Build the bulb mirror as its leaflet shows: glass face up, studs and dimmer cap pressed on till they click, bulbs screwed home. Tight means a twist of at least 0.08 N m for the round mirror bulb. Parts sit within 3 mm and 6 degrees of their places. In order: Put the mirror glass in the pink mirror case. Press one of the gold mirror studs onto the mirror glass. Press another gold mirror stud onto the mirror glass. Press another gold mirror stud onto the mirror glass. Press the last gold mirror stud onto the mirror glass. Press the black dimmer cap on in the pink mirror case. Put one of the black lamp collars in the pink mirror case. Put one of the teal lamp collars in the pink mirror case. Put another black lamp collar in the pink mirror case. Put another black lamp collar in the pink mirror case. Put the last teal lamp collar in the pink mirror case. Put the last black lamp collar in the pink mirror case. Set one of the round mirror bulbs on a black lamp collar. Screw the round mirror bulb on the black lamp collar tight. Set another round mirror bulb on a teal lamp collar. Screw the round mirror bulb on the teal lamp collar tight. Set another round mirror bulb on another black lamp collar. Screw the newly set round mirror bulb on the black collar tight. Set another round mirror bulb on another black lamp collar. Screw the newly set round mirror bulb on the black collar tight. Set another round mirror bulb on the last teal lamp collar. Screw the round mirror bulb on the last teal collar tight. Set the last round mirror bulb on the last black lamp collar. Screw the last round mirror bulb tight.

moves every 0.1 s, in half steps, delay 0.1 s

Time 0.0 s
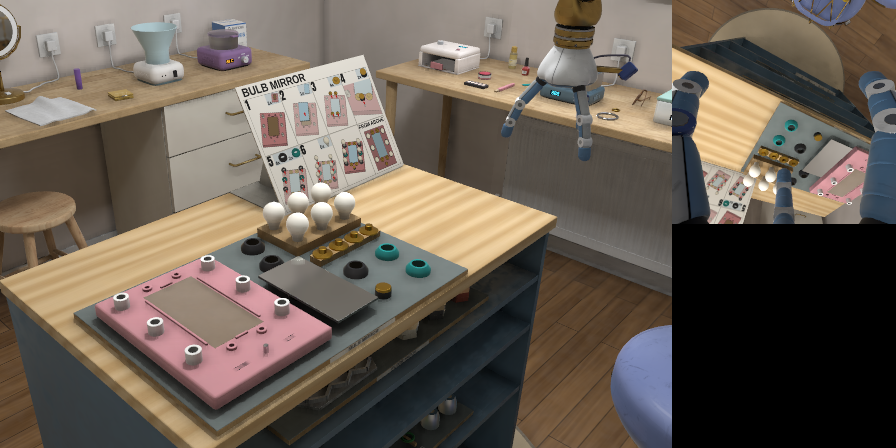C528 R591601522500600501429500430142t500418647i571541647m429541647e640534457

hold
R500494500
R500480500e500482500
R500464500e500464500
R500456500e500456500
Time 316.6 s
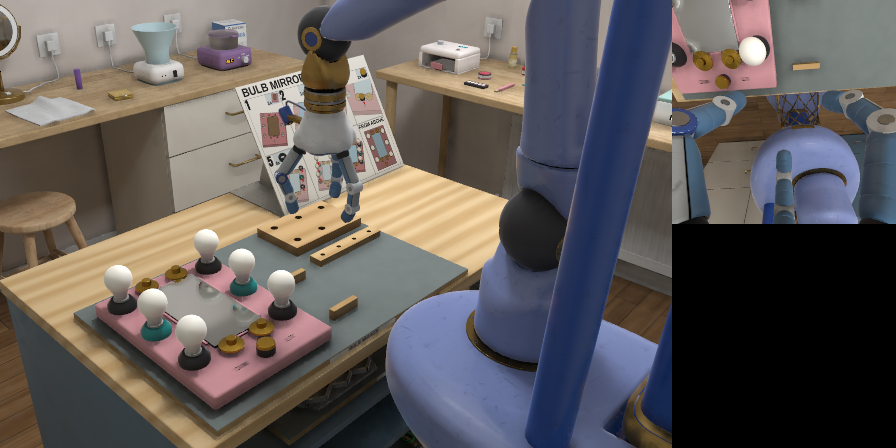C528 R495616485500600500598500521079t500452647i541524647m459524647e554522454

hold
hold
hold
hold
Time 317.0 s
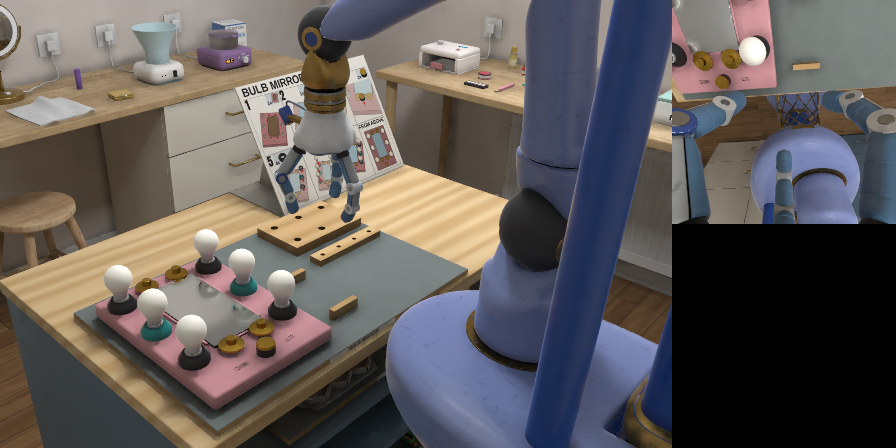C528 R495616485500600500598500521079t500452647i541524647m459524647e554522454

hold
hold
hold
hold
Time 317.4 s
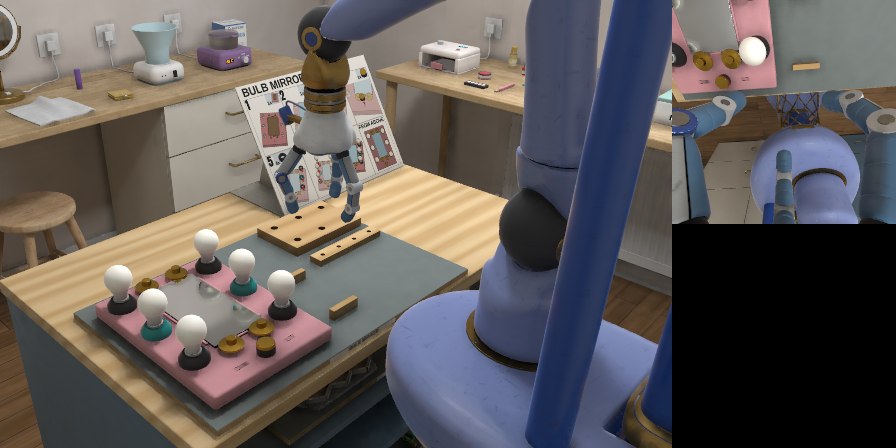C528 R495616485500600500598500521079t500452647i541524647m459524647e554522454

done
